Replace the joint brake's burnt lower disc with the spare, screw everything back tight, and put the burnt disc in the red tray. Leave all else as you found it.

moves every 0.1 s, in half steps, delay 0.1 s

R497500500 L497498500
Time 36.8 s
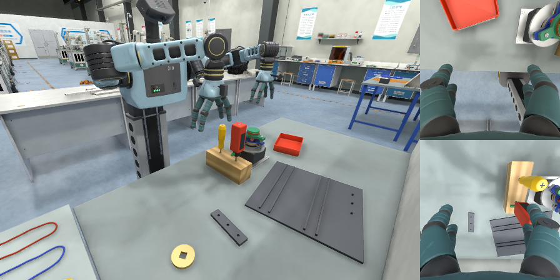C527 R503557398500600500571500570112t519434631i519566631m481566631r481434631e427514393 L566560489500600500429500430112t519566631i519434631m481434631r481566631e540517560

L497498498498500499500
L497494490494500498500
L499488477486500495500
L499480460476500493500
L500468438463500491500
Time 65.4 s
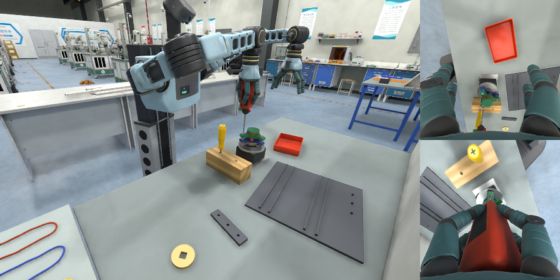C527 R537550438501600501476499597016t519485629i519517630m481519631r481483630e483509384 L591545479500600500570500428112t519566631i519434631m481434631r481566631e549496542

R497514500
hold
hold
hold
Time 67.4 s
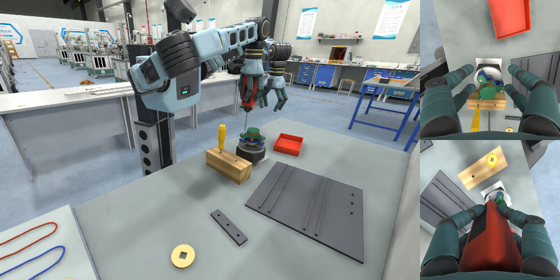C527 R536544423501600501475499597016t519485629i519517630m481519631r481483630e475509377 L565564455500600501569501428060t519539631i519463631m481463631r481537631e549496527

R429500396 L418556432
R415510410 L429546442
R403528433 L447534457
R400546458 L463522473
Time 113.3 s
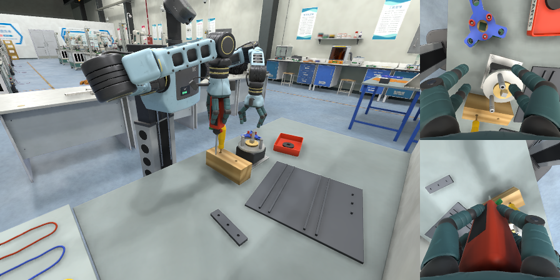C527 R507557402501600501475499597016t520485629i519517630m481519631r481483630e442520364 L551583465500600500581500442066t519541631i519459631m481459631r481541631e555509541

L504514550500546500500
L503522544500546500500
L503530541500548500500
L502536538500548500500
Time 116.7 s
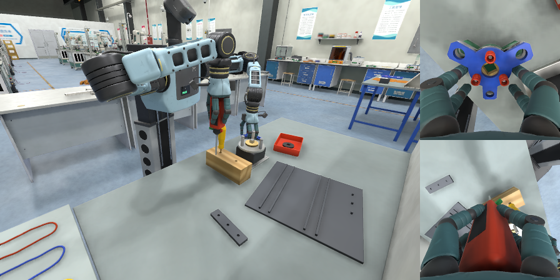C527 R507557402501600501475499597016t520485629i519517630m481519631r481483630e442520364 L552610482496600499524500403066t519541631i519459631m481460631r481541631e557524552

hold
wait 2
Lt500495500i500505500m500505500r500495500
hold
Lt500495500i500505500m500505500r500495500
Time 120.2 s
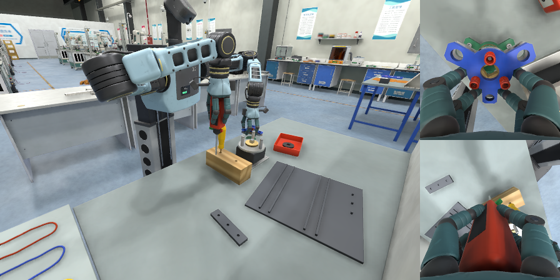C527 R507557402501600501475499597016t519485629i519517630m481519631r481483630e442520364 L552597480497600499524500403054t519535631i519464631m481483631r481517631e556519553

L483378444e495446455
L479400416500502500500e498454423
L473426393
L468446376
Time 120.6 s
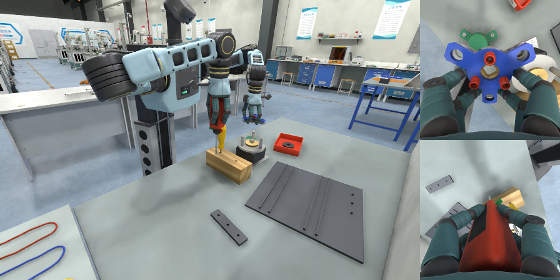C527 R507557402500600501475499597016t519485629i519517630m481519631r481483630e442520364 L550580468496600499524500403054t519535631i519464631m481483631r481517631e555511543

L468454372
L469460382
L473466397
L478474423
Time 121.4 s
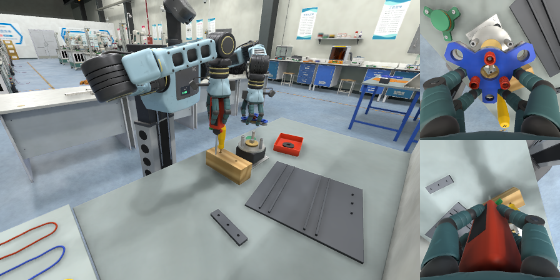C527 R507557402501600501475499597016t519485629i519517630m481519631r481483630e442520364 L543572440496600499523500403054t519535631i519464631m481483631r481517631e552508517

hold
hold
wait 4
L500520503502502497500
L500542503
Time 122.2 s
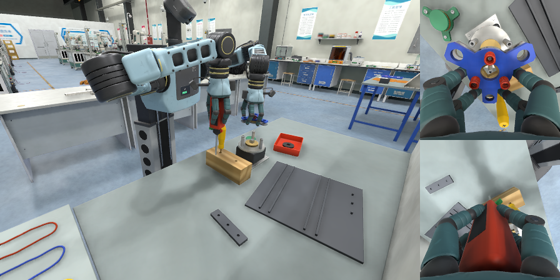C527 R507557402501600501475499597016t519485629i519517630m481519631r481483630e442520364 L543572440496600499524500403054t519535631i519464631m481483631r481517631e552509517

L500566503502502497500
L499572502
L499560504
L498540503
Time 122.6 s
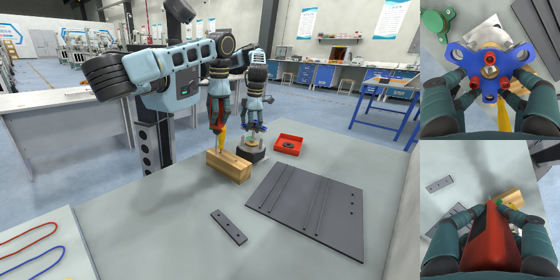C527 R507557401501600501475499597016t519485629i519517630m481519631r481483630e442520364 L544582440497600501523501403054t519535631i519464631m481483631r481517631e552513515

L499522504
L498512503
L498508503500500497500
L498506503
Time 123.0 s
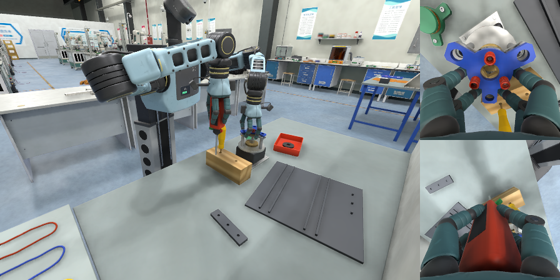C527 R507557402501600501475499597016t519485629i519517630m481519631r481483630e442520364 L544587440498600500523501403054t519535631i519464631m481483631r481517631e553515515

L498504503
L499502504
hold
hold
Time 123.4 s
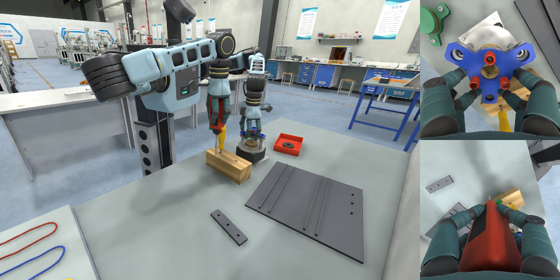C527 R507557401501600501475499597016t519485629i519517630m481519631r481483630e442520364 L544588440498600500523501403054t519535631i519464631m481483631r481517631e553515514

hold
L499506504
L499516504
L499528504e500510493
L499534504e500512493
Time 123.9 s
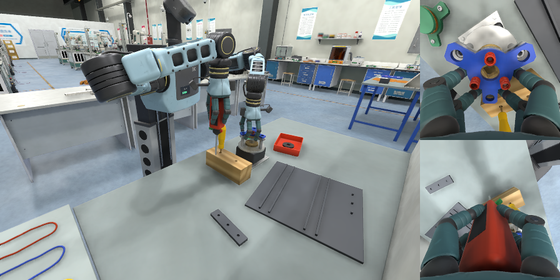C527 R507557401501600501475499597016t519485629i519517630m481519631r481483630e442520364 L544590440498600500523501403054t519535631i519465631m481483631r481517631e553516514

L499534504e500514490
L500530503e500516493
L500520503e500514493
Le500504497
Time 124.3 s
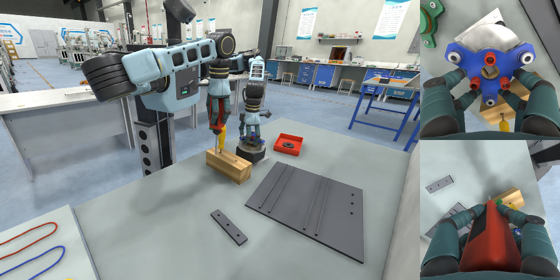C527 R507557401501600501475499597016t519485629i519517630m481519631r481483630e442520364 L544596440498600501523501403054t519535631i519464631m481483631r481517631e553518513

hold
L499498504
hold
hold
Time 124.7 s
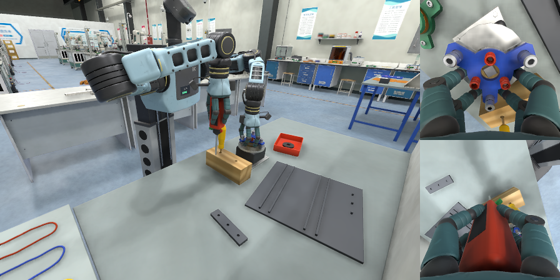C527 R507557401501600501475499597016t519485629i519517630m481519631r481483630e442520364 L544597440498600500523501403055t519535631i519464631m481483631r481517631e553518513

L499498504t500492499i500513498m500511496r500489496
L500496503t500501500i500501500m500500499r500499500
L500488503t500502500i500498500m500498500r500502500
L500474503t500504500i500496500m500496500r500504500
L499452504t500510500i500490500m500484500r500516500
L500432507500498500500t500511500i500488500m500475500r500524500
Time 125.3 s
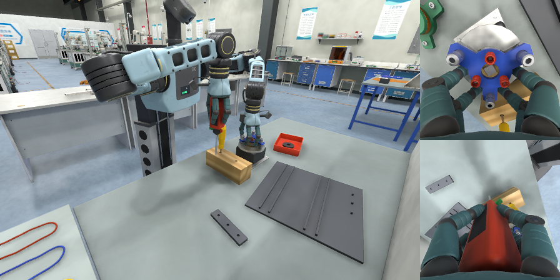C527 R507557402501600501475499597016t519485629i519517630m481519631r481483630e442520364 L544594440499600500523501403065t519541631i519460631m481477631r481523631e553517514

L505430528500490500500t500505500i500494500m500480500r500520500
L515440555500480500500t500498500i500501500
L526462585500472500500t500496500i500504500
L534480608500470500500
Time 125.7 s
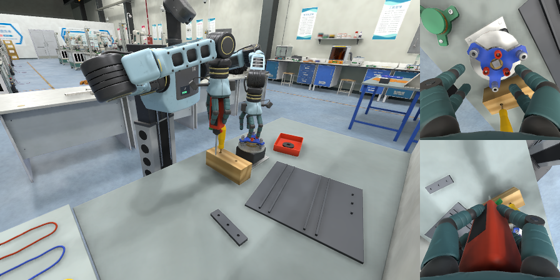C527 R507557401501600501475499597016t519485629i519517630m481519631r481483630e442520364 L546583447499600500531500405073t519544631i519455631m481458631r481542631e554511522

L537494620500470500500
L538502623501468498500e505492614
L536524614503468500500e501504602
L533548605503466500500e499514588
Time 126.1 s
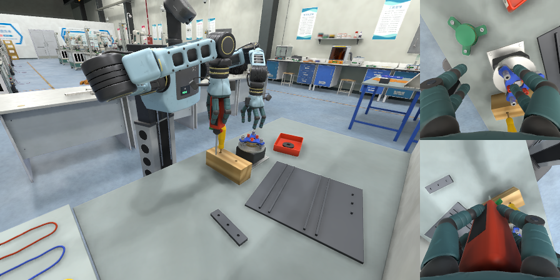C527 R507557402501600501475499597016t519485629i519517630m481519631r481483630e442520364 L552583466500600499548499412070t519543631i519457631m481457631r481543631e555510541

L528576589503468500500
L522592572503468500500
L517592556501472498500
L512580545500476500500
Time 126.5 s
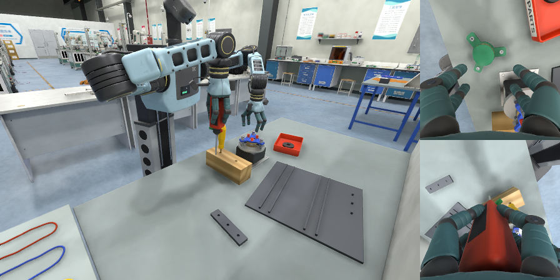C527 R507557402501600501475499597016t519485629i519517630m481519631r481483630e442520364 L557597479500600500563500422070t519543631i519457631m481457631r481543631e556515551

L507558532500484500500
L504538522500490500500
L501520513501494498500
L500508507
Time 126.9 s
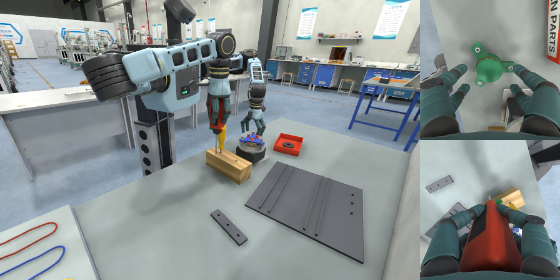C527 R507557402501600501475499597016t519485629i519517630m481519631r481483630e442520364 L558605483500600500569500427070t519543631i519457631m481457631r481543631e556519553

hold
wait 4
L498498499
hold
hold
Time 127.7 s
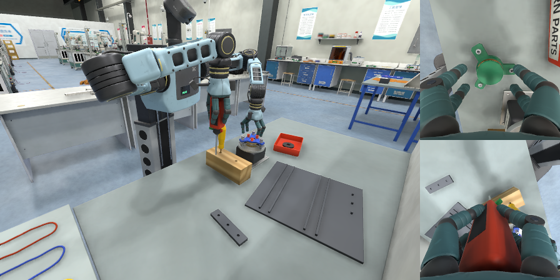C527 R507557402501600501475499597016t519485629i519517630m481519631r481483630e442520364 L558605483500600500569500428070t519543631i519457631m481457631r481543631e556519553

hold
L497506500t500495500i500504500m500505500r500495500
L496516499
L494532498t500495500i500504500
L494542498t500495500i500505500m500505500r500495500
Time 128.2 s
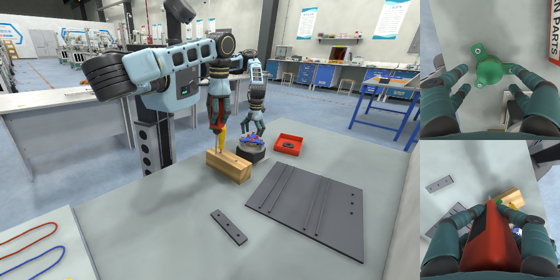C527 R507557402501600501475499597016t519485629i519517630m481519631r481483630e442520364 L558607483500600500569500428063t519539631i519460631m481461631r481539631e556520552

L494542501t500495500m500505500r500495500
L496534502t500495500i500505500m500505500r500495500
L498520503t500495500i500505500m500505500r500495500
Lt500495500i500505500m500505500r500495500
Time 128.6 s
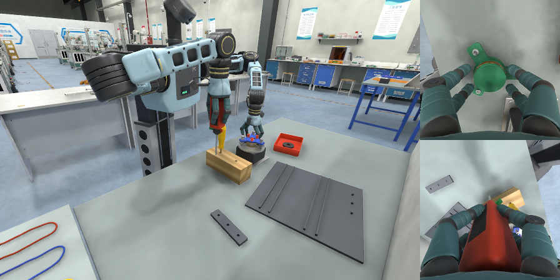C527 R507557402501600501475499597016t519485629i519517630m481519631r481483630e442520364 L557614483500600501569500428053t519533631i519464631m481466631r481534631e557523550

Lt500495500i500505500m500505500r500495500
Lt500495500i500505500m500505500r500495500
Lt500495500i500505500m500505500r500495500
Lt500501500i500505500m500506500r500494500
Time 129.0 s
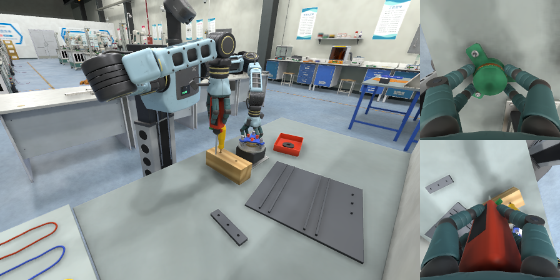C527 R507557402501600501475499597016t519485629i519517630m481519631r481483630e442520364 L557614483500600500569500428042t519528631i519470631m481471631r481529631e557523550

Lt500501500i500506500m500501500r500499500
Lt500494499i500508498m500508498r500492498
Lt500484496i500522493m500523493r500477493
Lt500477492i500533486m500534486r500466486
Lt500477492i500534485m500535485r500465485
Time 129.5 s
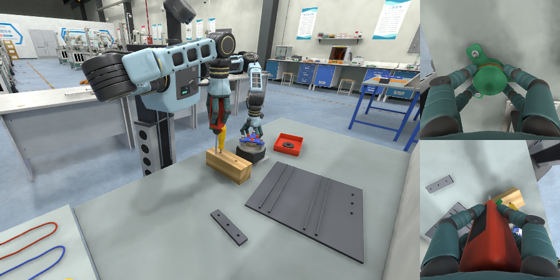C527 R507557402501600501475499597016t519485629i519517630m481519631r481483630e442520364 L557614483500600500569500428035t519525631i519474631m481473631r481526631e557523550

L497496500t500478492m500535484r500465484
L497488500i500534485
L497474500e498484503
L499450502t499476491i500537482m500538482r500462482e494474508
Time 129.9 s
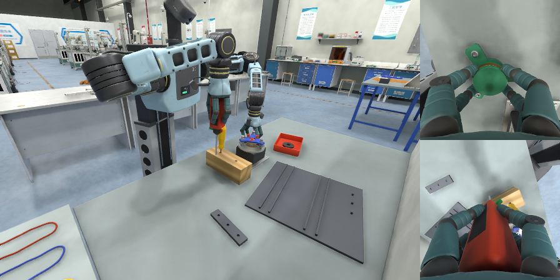C527 R507557402501600501475499597016t519485629i519517630m481519631r481483630e442520364 L557613483500600500569500428034t520524630i519474631m481474631r481526631e557522550

L498426499e491464516
L495402487498502499500e490458507
L490382469
L488372452
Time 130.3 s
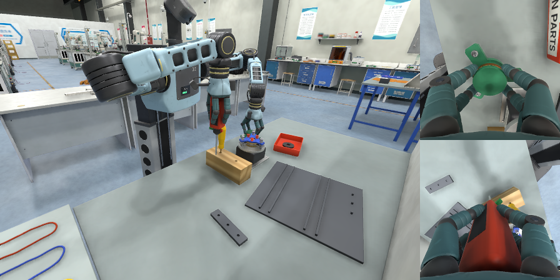C527 R507556402501600501475499597016t519485629i519517630m481519631r481483630e442520364 L557600481500600500569499427034t520524630i519474631m481474631r481526631e556516552

L485374438
L481394420
L478418401
L472450384
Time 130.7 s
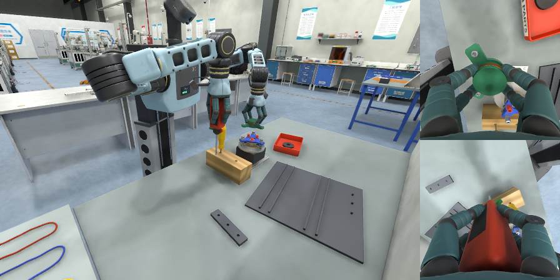C527 R507557402501600501475499597016t519485629i519517630m481519631r481483630e442520364 L554582468500600500569500427034t520524630i519474631m481474631r481526631e555509543

L470474376e492492374
L471490381e485498379
L474494395
L480496422
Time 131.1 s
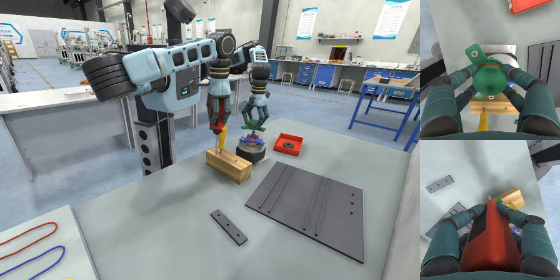C527 R507557401501600501475499597016t519485629i519517630m481519631r481483630e442520364 L550579448500600501568500427034t520524630i519474631m481474631r481526631e553508523

L487496449
L493496475
hold
L498496499
